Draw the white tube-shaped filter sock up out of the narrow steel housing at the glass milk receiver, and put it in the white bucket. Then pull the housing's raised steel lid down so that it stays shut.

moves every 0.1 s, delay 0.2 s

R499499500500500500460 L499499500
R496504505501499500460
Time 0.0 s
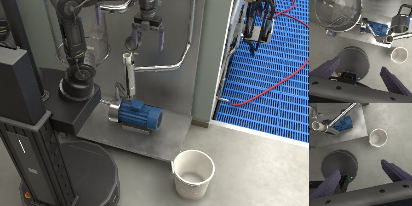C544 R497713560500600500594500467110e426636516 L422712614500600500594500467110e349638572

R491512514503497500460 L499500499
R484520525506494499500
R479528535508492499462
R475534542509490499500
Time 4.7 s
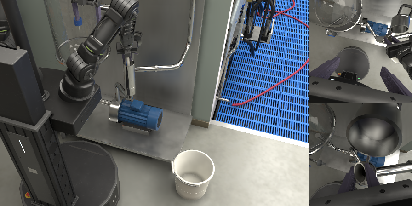C544 R466780628494591542599499515023e474654545 L422712614500600500594500467110e349638572

R499499499500500500490
R499492499500500500490
R500480499500500500490
R500467500
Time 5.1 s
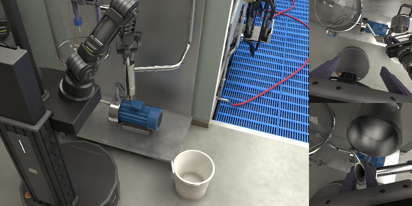C544 R466779628494591542599500515020e474654544 L422712614500600500594500467110e349638572

R500455500
R500448499
R500446499
R500445500
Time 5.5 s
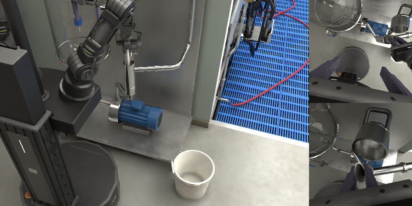C544 R467760628495591542599499514020e468647532 L422712614500600500594500467110e349638572

R499445500
R504449496500501501500
R513455489500503501500
R525477481500507501500
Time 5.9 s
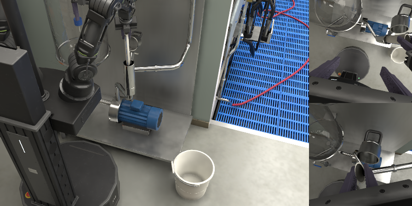C544 R468737627495591542599500514020e454640524 L422712614500600500594500467110e349638572

R536509472500511500500
R543531466500513500500
R544538465499514500500
R543538465499515500500
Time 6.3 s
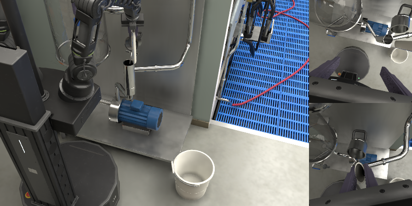C544 R482738616500590543600501499020e447638521 L422712614500600500594500467110e349638572

R543539464499515499500
R542539464500515499500
R541539464500516499500
R541540464499517499500
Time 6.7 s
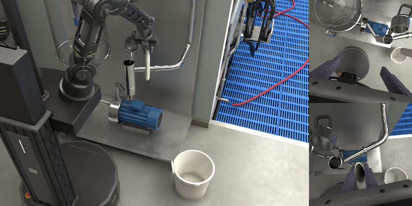C544 R501756601509591541597501477020e455640522 L422712614500600500594500467110e349638572

R540541465499517499500
R539541465500517499500
R538542465500518499500
R538543465500520500500
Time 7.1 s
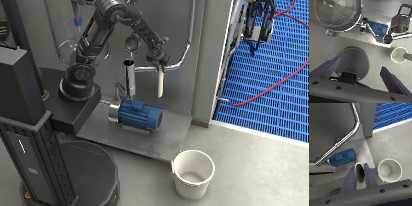C544 R519774585519591537589501453020e468647522 L422712614500600500594500467110e349638572

R537545465500520500500
R535546465499521499500
R534547465499522499500
R532548466500523499500
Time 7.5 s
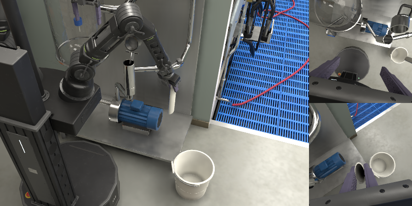C544 R536795570528591530570501429020e483659524 L422712614500600500594500467110e349638572

R530550467500524499500e528539515
R527549468500525499500e525541519
R523547472500524499500e521542518
R518540477499521499500e516538515
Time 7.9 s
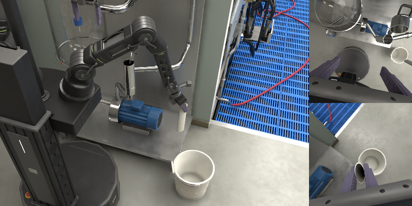C544 R549817555537591518541501409020e496676529 L422712614500600500594500467110e349638572

R512529484499516499500e510529513
R506517491500510499500e505517510
Re502508504
hold
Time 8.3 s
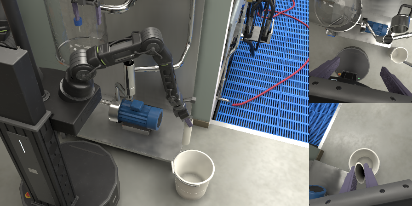C544 R555831547541591507518500402020e501689533 L422712614500600500594500467110e349638572

hold
hold
hold
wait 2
R499499501
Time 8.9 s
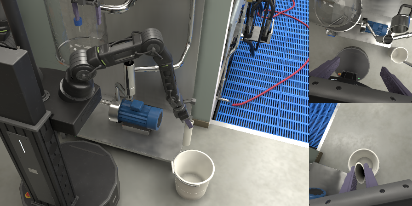C544 R555831547541591507517500401020e501689534 L422712614500600500594500467110e349638572

hold
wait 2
R499500499 L498501499
R499504499e500505500 L498504500e500504500
R500509500e500511500 L499509500e501511500
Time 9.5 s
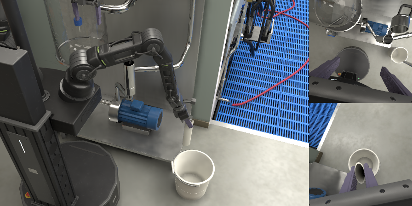C544 R555831547541591507517500401020e501689534 L422712614500600500594500467110e349638572

R500514500e500516500 L499515499e501517500
R499519499e500520500 L499520499e500520500
R499523499e501524500 L498524499e500521500
R500524500e501525500 L498524499e501521500
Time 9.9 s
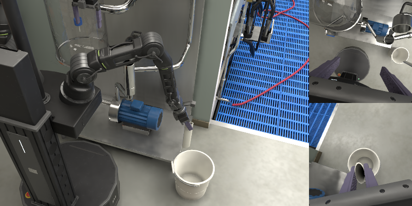C544 R555838547541591507517500401020e501696534 L422719614500600500594500467110e349644572

R500522500e501524500 L499523499e501521500
R499520500e500521500 L499521500e501521500
R499519499e500521499 L498520500e500521500
R499519500e500521499 L499519499e500521500
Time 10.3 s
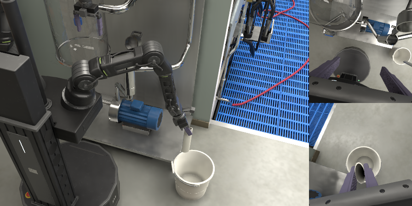C544 R555849547541591507517500401020e501706534 L422730614500600500594500467110e349654572

R499518500e500520500 L499518499e501521500
R499519499e500520500 L499519500e501520499
R499519499e500521500 L498520499e501520500
R500520500e500521500 L499521499e500520500
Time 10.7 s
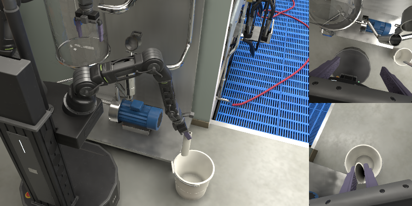C544 R555858547541591507517500401020e501715534 L422738614500600500594500467110e349663572

R500518500e500520500 L499518500e500520500
R499517500e500519500 L499518500e500520500
R499518500e500520500 L498519499e500520500
R499519500e500521500 L498520499e500520499
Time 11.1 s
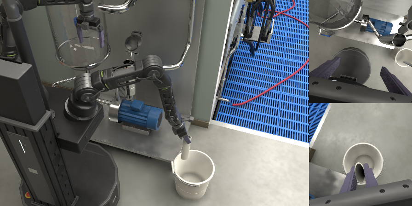C544 R555867547541591507517500401020e501724534 L422747614500600500594500467110e349672572

R499518499e500520500 L499519499e501520499
R499519499e500520500 L499519499e501520500
R500518500e500520500 L499518500e500520500
R500515500e499517499 L499516500e500520500
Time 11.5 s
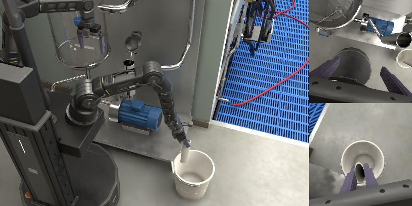C544 R555876547541591507517500401020e501733534 L422756614500600500594500467110e349681572

R499510500e498512499 L499511499e500518500
R499504499 L499505499e500510500
Le500503500
R499500500
